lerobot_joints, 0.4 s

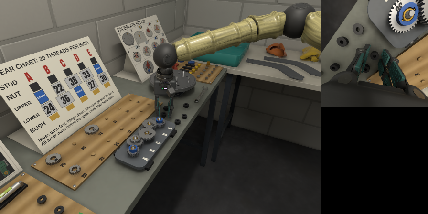R joints 102 42 69 95 -82 -76 -78, 797 -203 17, 0 0 -100, 78 63 0, 33. Torso joints 565. Camera 356 402 509, 51 -67 -53, -79 -61 1
{"j1.pos": 102.0, "j2.pos": 42.0, "j3.pos": 69.0, "j4.pos": 95.5, "j5.pos": -82.3, "j6.pos": -76.3, "j7.pos": -78.1, "grip.pos": 30, "t1.pos": 564.7}

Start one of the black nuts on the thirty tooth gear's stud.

{"j1.pos": 102.0, "j2.pos": 42.0, "j3.pos": 69.0, "j4.pos": 95.5, "j5.pos": -82.2, "j6.pos": -76.3, "j7.pos": -78.1, "grip.pos": 2, "t1.pos": 564.7}
